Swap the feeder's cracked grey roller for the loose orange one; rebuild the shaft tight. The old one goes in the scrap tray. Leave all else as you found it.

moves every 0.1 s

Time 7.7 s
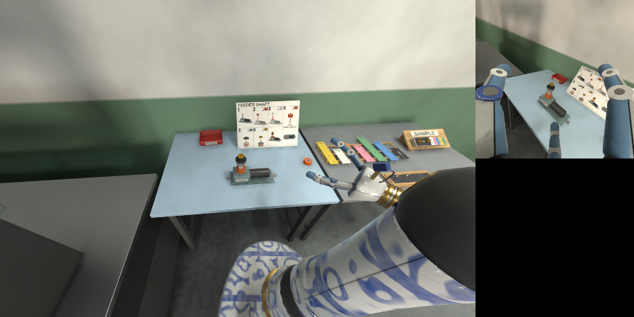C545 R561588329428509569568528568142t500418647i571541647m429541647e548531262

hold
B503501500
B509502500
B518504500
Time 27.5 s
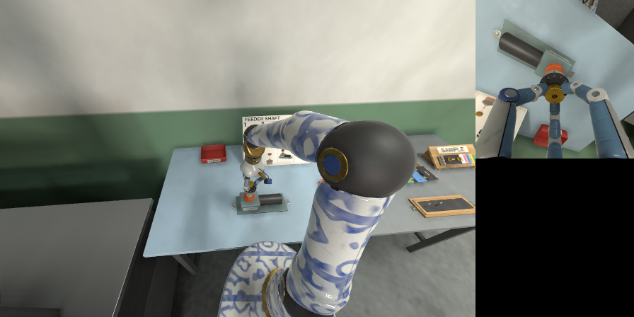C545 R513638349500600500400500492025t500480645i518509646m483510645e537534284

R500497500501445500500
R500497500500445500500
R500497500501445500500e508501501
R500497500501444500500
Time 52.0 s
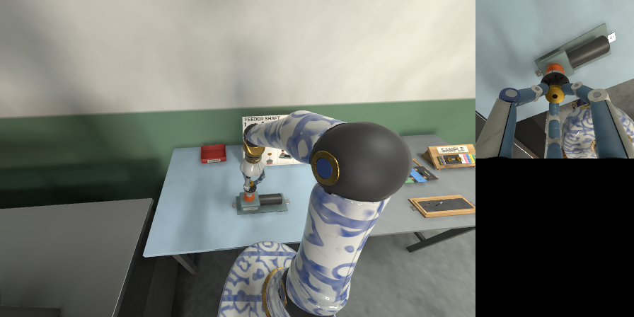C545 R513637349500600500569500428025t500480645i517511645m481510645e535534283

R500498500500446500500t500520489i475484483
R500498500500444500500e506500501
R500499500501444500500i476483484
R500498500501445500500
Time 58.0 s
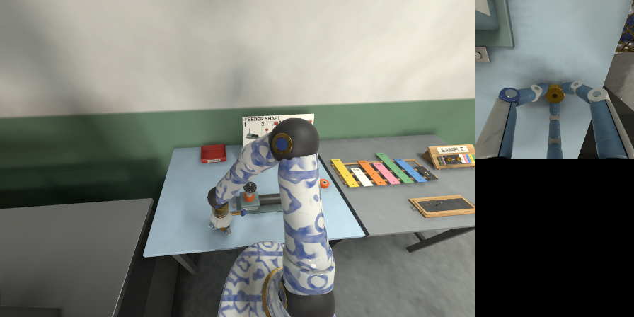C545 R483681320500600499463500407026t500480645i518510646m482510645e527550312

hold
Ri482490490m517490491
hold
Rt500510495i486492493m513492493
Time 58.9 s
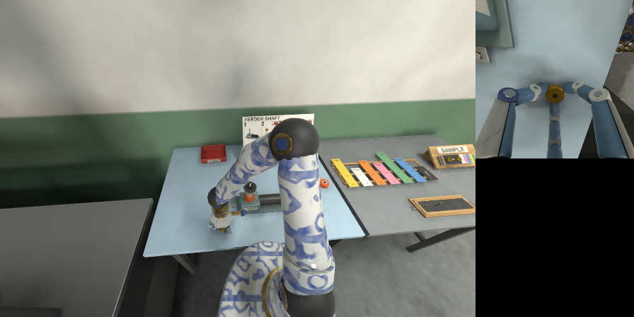C545 R483680320500600500463500407030t500478646i520512646m480511646e527550312

R500496500m499501500
R500486500
R500474500500501500500t500498500i501501500m499501500
R500462500500504500500i501501500m498501500
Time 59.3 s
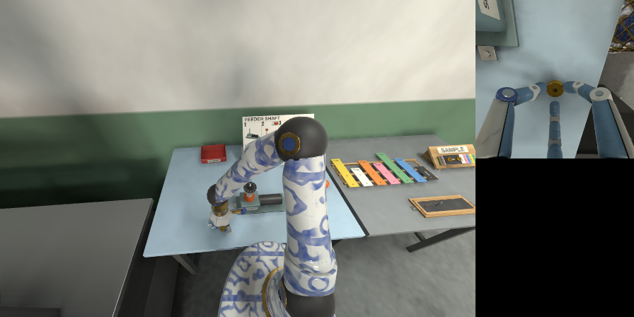C545 R483677320500600500463500407033t500476646i521512646m479512646e530547308

R500453500500507500500t500498500i502501500
R500448500500509500500t500498501m499501501
R500446500499509500500
R501445501499510500500m499500501
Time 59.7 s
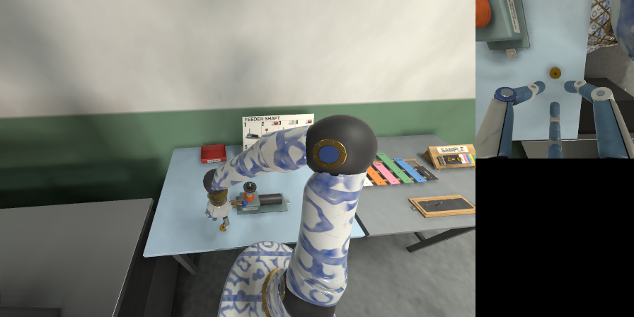C545 R483657320500600501453501411037t500474646i523513646m477513646e537537293

R503445504499511501500
R510448509499512500500
R517453516499513500500i500501501
R525464525499513500500
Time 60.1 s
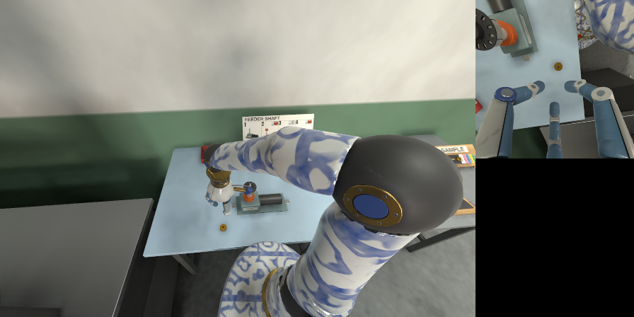C545 R486635323500600501440501420038t500473647i523513646m476513647e535531271

R533476532499514500500
R538488537499513500500
R540497538500512500500e526505526
R539501538500511499500e528507529
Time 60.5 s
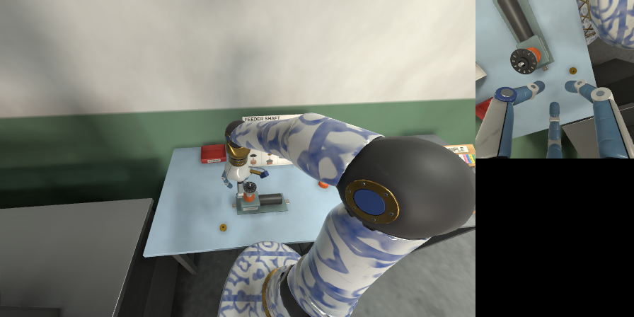C545 R501627338499600500424499435038t500473647i524514647m476513647e540532274

R537503536500511499500e525508527
R526511525500508499500
R515517514501504499500
R505513505501502499500
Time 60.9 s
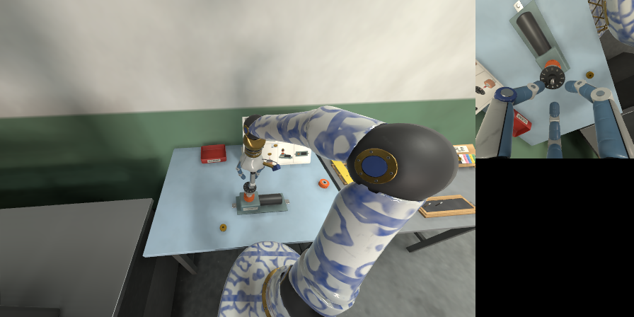C545 R512630348499600499418499443038t500473647i524514647m476513647e548535284

R501505501
hold
hold
R500508501t500503499i497498499m504498499
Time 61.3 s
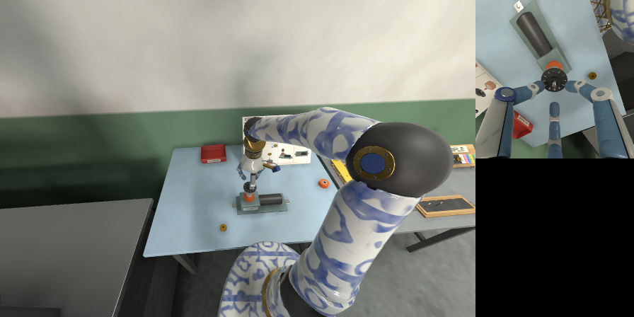C545 R513632349500600500417500444038t500473647i524514647m476513647e548535285

R501517501t500507498i492495497m509496497
R501520501t500503499i497498499m504498499
R501517500t500499501i501500501m499501501
R500513500t500497501i503502501
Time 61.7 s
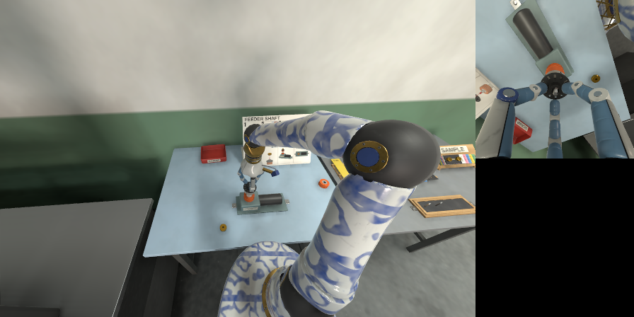C545 R513639350500600500417500444029t500477646i519511646m481511646e550537289

R500510500m497502501
hold
R500502499
hold
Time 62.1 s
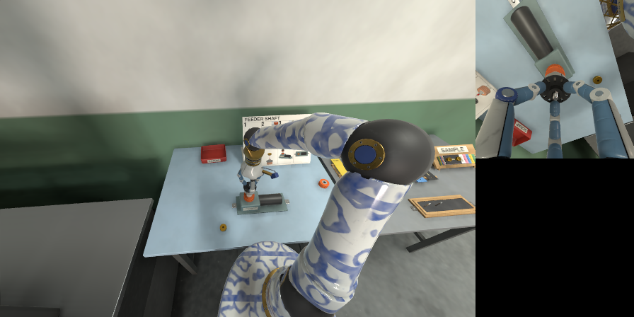C545 R513641350500600500417500444033t500475646i521512646m479512646e550538290

Ri501500501
Rt500502500i499499500m502499500
R500501500t500508500i494496500m507496500
R500500500t500504500i498499500m502499500
R500499500t500506498i491495497m508495497
Rt500512495i484491492m516491492
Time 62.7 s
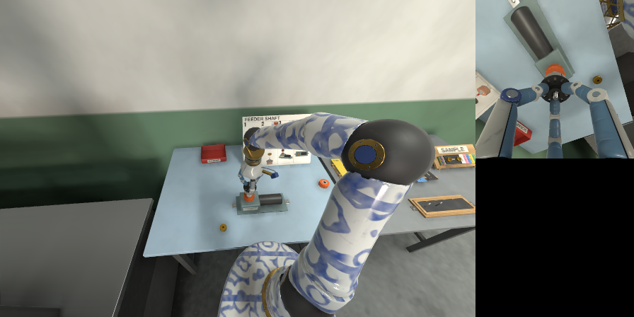C545 R513641350500600500417500444024t500481646i518510646m483510646e550538290

Rt500514494i482489490m518489490
Rt500509496i486492493m513492493
Rt500509496m513493493
R500498500i485493493
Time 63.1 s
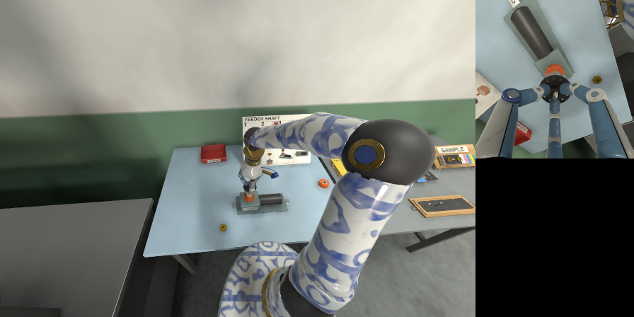C545 R513641350500600500417500444019t500483645i516508645m486508645e550538290

R500492500i484492492
R500483500t500510496m514492493
R500471500t500510495m514492492
R496465499t500511495i484493491m514491492
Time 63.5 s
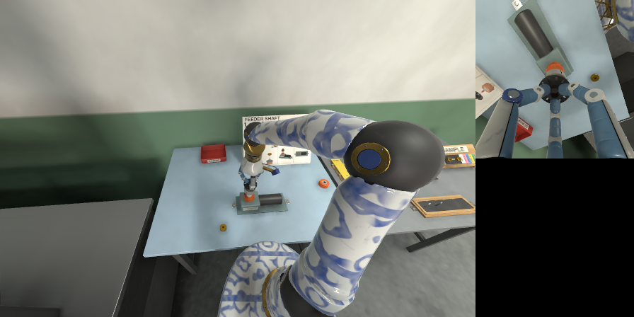C545 R513634350500600500417500444016t500483645i514507645m487508645e549536286

R479472496t500512494i485493492m514491492
R461484493i484492491m515490491
R450494491t500512494
R447500490
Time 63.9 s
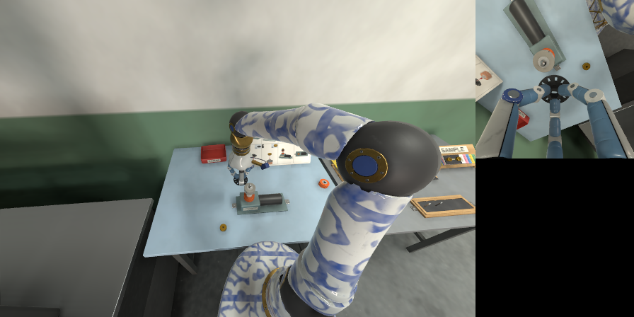C545 R499626347501600500417501444014t500484645i513507644m488507644e544535286

R448508490
R451516492
R459529493
R470541495
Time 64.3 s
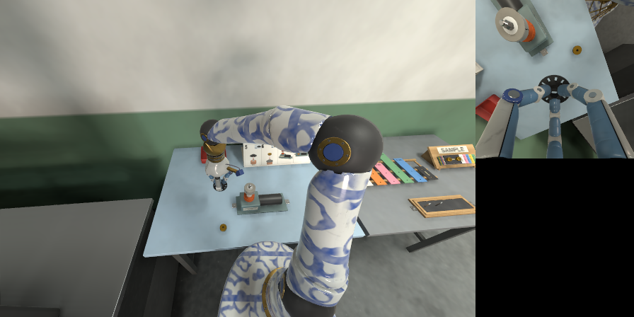C545 R479633344501600500417501444013t500484645i512506644m488507644e538540297

R483549497
R493553499i486494492m513491492e493519529
R499555499
R501554500
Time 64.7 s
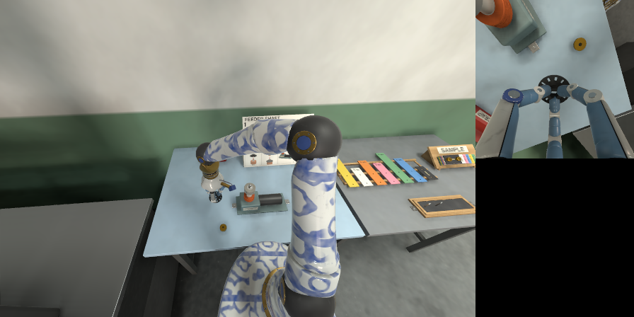C545 R475654343500600500417500444012t500485644i511507644m489506644e534548310

R501552500t500511494i488493493m512492492
R502549500
R502540500
R501529500
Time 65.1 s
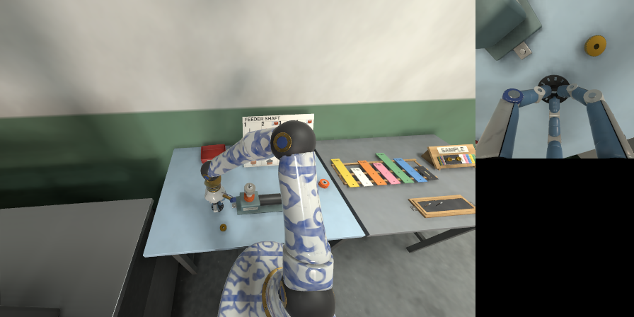C545 R475674343500600500417500444011t500486644i511507644m489506644e529556319

R501520500
R501514499
R501508500
hold
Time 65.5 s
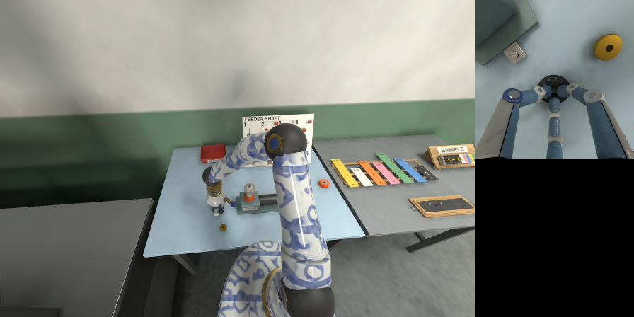C545 R475680343500600500417500444011t500486644i511507644m489506644e527559321

hold
R500501500t500505498i494496497m507495497
R500500500t500501500i499500500m501500500
Rt500500499i500500499m500500499
R500500500t500500499i500500499m500500499
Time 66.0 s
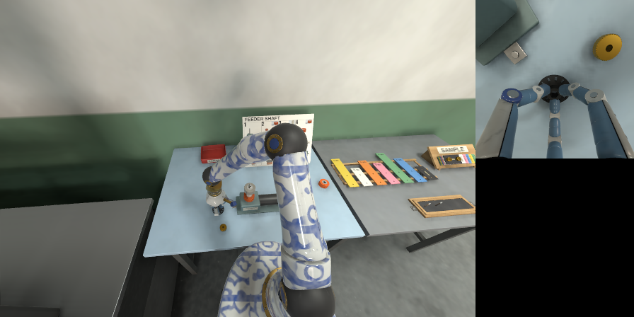C545 R475680343500600500417500444017t500483645i514508644m486508645e527559321

Rt500499499i500500499m499500499
R500497500t500499500i501500500
R500486500t500490501i509505501m491505501
R501474500t500481502i517510502m483510502
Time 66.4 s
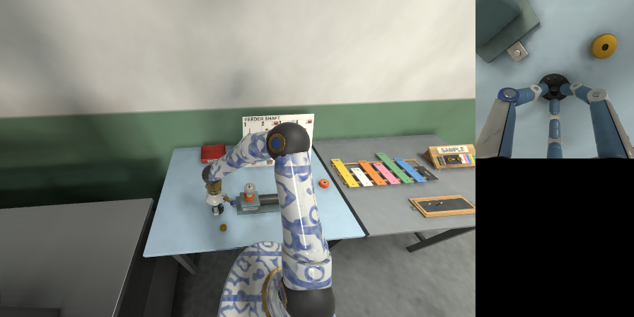C545 R475676343500600500417500444028t500477645i518511645m482510645e528558320

R501462500t500479502i519511502m481511502
R500454500t500488501i513507501m487508501
R500449500
R500447500i502501500m498501500
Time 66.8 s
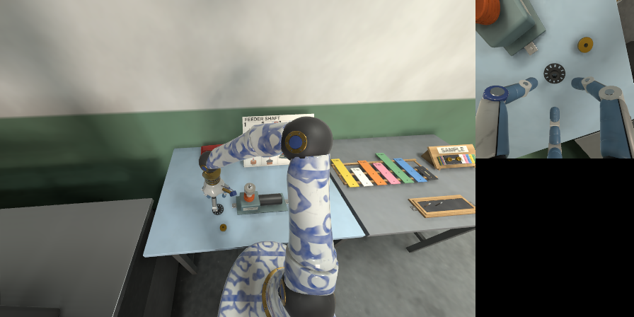C545 R475657343500600501417500444062t500461647i534519646m466519646e533549311

R501446500
R504447501
R512449502
R521453504e516486475
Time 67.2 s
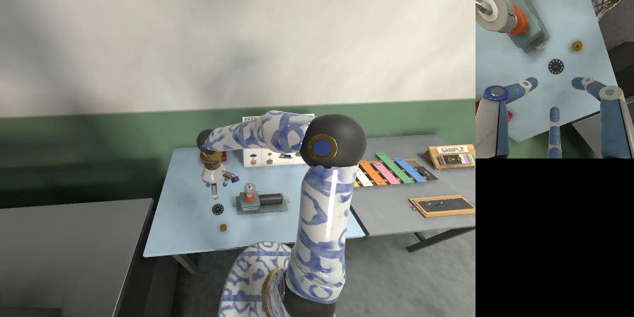C545 R478636344500600501417500444062t500461647i534520646m466519646e537541300

R533463506
R544475508
R551488509
R553497510
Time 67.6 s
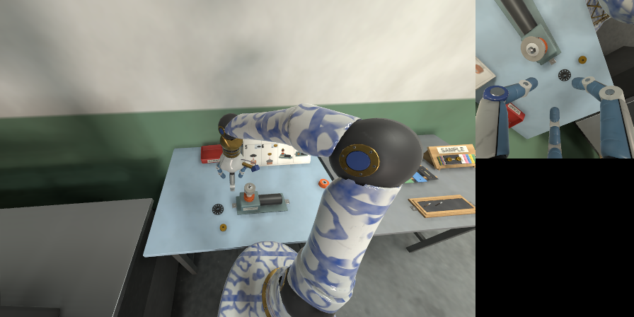C545 R497627347499600500417500444062t500461647i534520646m466519646e544536289

R552503510
R548508508
R531520505
R513532502
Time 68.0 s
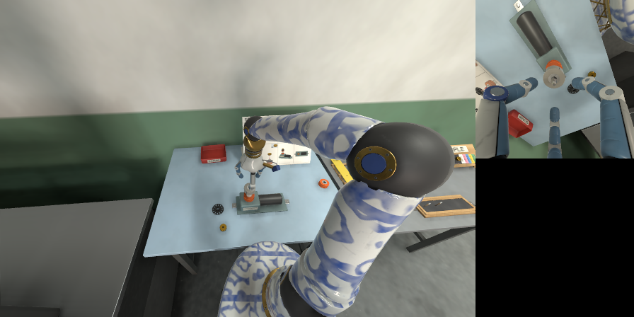C545 R513633350499600500417499444062t500461647i534520646m466519646e548535285

R502536501
R500532500
R500524499
R500517500
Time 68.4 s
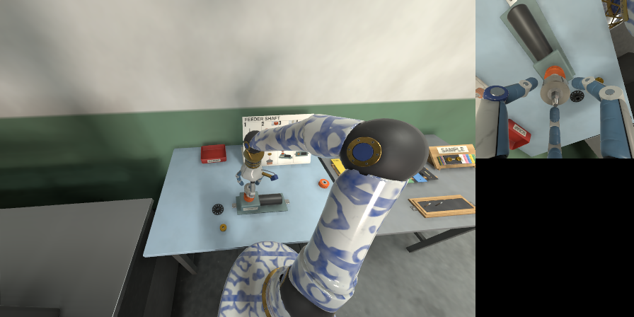C545 R513645350500600500417500444062t500461647i534520646m466519646e551539292

R500509500
hold
hold
hold
Rt500503500i498499500m502499500
